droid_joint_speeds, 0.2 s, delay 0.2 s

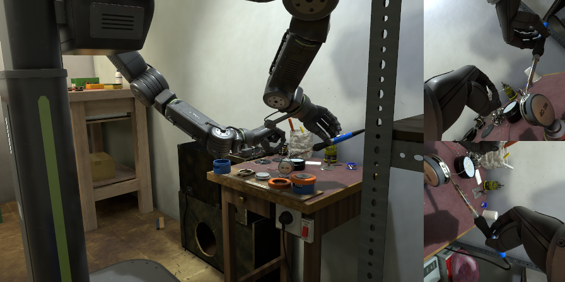R joints 74 52 -121 104 -1 -61 62, 526 -306 679, 31 -60 -74, 89 45 1, 11, tips 13 26 104, 18 50 105, 3 49 106, -11 44 102, -24 45 92. L joints 34 -8 -93 52 -64 -63 121, 514 -154 643, 75 -19 -63, -62 12 -78, 0, tips 15 -34 91, 16 -42 92, 5 -37 56, -8 -35 50, -18 -34 45. Torso joints 621. Base. Camera -233 -819 858, 58 79 -19, 80 -60 -4

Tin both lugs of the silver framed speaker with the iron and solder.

[-0.02, -0.01, 0.01, -0.02, -0.01, 0.01, 0.01, 1.00, 0.000, 0.000, 0.000, 0.000, 0.000, 0.000, 0.000, 0.000, 0.000, 0.000, 0.000, 0.000, 0.000, 0.000, 0.000, 0.00, -0.01, 0.00, -0.03, -0.01, 0.00, 0.01, 0.99, 0.000, 0.000, 0.000, 0.000, 0.000, 0.000, 0.000, 0.000, 0.000, 0.000, 0.000, 0.000, 0.000, 0.000, 0.000, 0.000, 0.000, 0.000, 0.00]
